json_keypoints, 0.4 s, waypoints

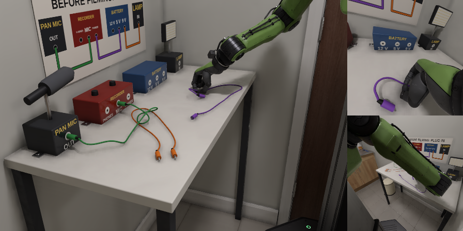R 336 -445 -4, 31 6 -95, 11 -99 -3, 0, tips 18 38 106, 19 52 108, 7 45 63, -10 43 55. Base. Camera 858 570 419, -35 -84 -41, -92 39 -2
{"arm": {"points": [298.6, -451.7, 109.4, 335.1, -434.6, -4.0, 337.2, -454.4, -4.6], "thumb": [18.2, 38.3, 106.2], "index": [19.2, 51.6, 107.8], "middle": [6.8, 45.0, 63.0], "ring": [-10.0, 43.1, 55.4]}, "base": [0.0, 0.0, 0.000]}

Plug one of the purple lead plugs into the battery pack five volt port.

{"arm": {"points": [301.0, -453.6, 108.0, 334.1, -435.4, -6.3, 337.6, -455.4, -6.7], "thumb": [17.9, 44.6, 103.5], "index": [20.2, 44.6, 104.2], "middle": [6.8, 45.0, 62.9], "ring": [-9.9, 42.7, 55.6]}, "base": [-0.3, 0.0, 0.000]}
